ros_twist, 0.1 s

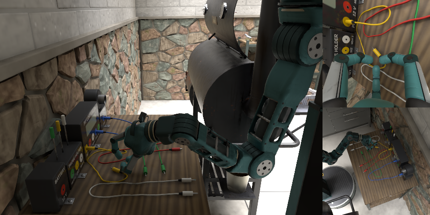R 557 -25 923, 52 -28 -81, -71 39 -59, 18, tips 0 -17 137, 14 8 136, -15 9 136. Base. Camera 493 626 1354, -8 -93 -37, -100 9 -2

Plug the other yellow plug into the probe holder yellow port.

twist: {linear: {x: 0.027, y: -0.014, z: -0.076}, angular: {x: 0.00, y: 0.00, z: -0.39}}
gripper: {position: 0.018}
thumb: {thumb_x: 0.000, thumb_y: 0.000, thumb_z: 0.000}
index: {index_x: 0.000, index_y: 0.000, index_z: 0.000}
middle: {middle_x: 0.000, middle_y: 0.000, middle_z: 0.000}
cmd_vel: {linear: {x: 0.000, y: 0.000}, angular: {z: 0.00}}
